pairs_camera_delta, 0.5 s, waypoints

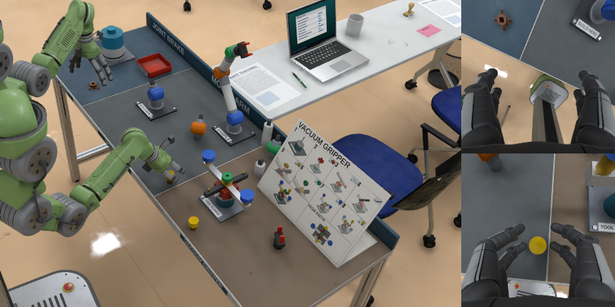R -199 54 1853, 36 34 87, 67 55 -50, 41, tips 18 -29 147, 18 28 147, -18 28 147, -18 -28 147. L -515 -294 1995, -5 71 71, 88 37 -31, 126, tips 18 74 147, 18 -74 147, -18 -74 147, -18 74 147. Base. Camera 1400, 7 -72 -70

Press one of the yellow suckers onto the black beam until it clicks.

R: position x=-1 y=+12 z=+12 rotation rx=+0.1 ry=+0.2 rz=+0.0 grip=+1 thumb thumb_x=+0 thumb_y=+0 thumb_z=+0 index index_x=+0 index_y=+0 index_z=+0 middle middle_x=+0 middle_y=+0 middle_z=+0 ring ring_x=+0 ring_y=+0 ring_z=+0 | L: position x=+0 y=+0 z=+0 | base forward=+0 left=+0 turn_left=+0.0
